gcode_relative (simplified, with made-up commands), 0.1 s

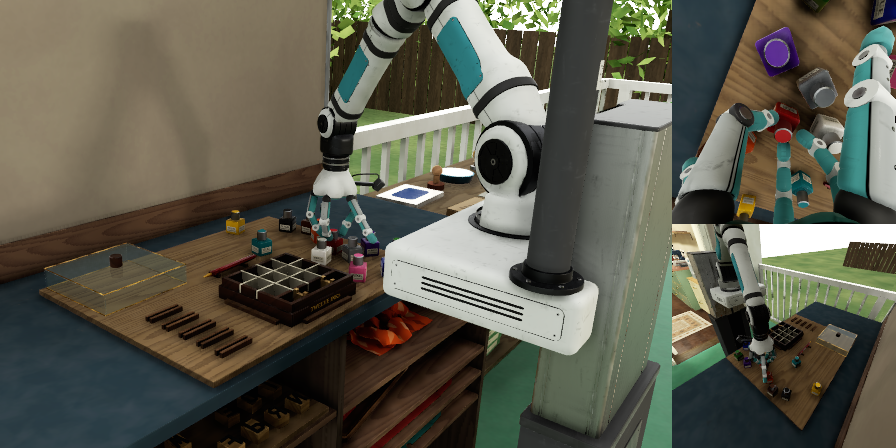R 561 -186 64, 0 0 -100, 36 93 0, 32, tips 0 -24 147, 109 -35 133, 14 19 147, -15 19 147, -113 -37 129. Base. Camera -302 942 560, 57 -76 -32, -79 -61 4

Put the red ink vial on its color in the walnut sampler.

G91 G1 X0.0 Y0.0 Z0.0 A0.0 B0.0 C0.0 S22.2
M100 (thumb) 0.0 1.6 0.0
M100 (middle) -1.1 -1.6 0.0
M100 (ring) 1.0 -1.5 0.0
